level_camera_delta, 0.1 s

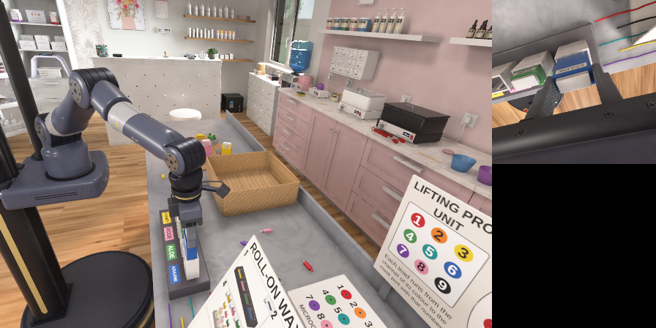R -111 477 492, 1 100 -1, 35 -1 -94, 49. Base. Camera 645, 3 47 88, 100 -7 0

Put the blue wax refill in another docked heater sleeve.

R500534500500500500489 B500500500
